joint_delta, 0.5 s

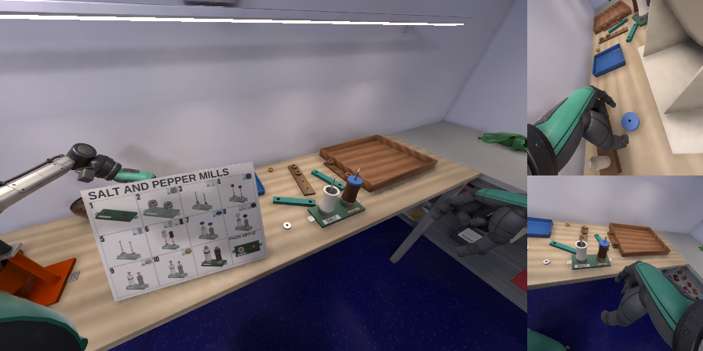R joints 101 101 -90 133 87 -55 41, 402 -282 210, 0 33 -94, 100 0 0, 44, tips 15 7 124, 15 87 125, 6 44 74, -10 40 66, -21 39 59. L joints 36 75 -32 69 115 -74 -60, 455 496 77, -12 -12 -98, -73 69 0, 41, tips 15 -8 124, 15 -85 126, 6 -43 74, -10 -40 66, -22 -39 59. Torso joints 289. Base. Camera 123 20 508, 77 19 -60, 22 -98 -2

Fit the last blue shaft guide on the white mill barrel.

R501500501500501499500499t500500500i500500500m499500500r500500500l500500500 L503489496481495500486501t500500500i500500500m500500500r500500500l500500500 B500500500
